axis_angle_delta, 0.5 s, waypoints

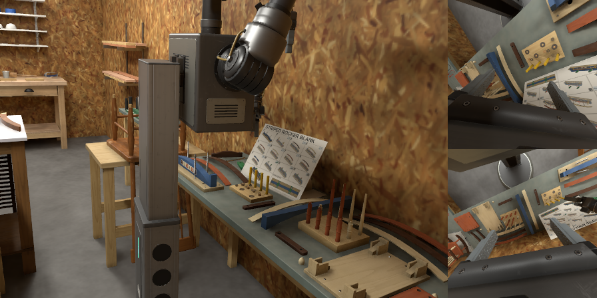R 315 38 654, 0 0 -100, 0 100 0, 110. L 389 340 288, -12 -42 -90, 52 75 -41, 110. Base. Camera -338 -1168 667, 35 90 -27, 94 -35 5

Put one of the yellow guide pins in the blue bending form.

right position: 0.0 0.0 0.0; rotation: 0.82 0.32 0.48 0.1
left position: 3.5 -3.5 -0.1; rotation: 0.66 -0.32 -0.68 18.8
base: 0.0 0.0 0.0
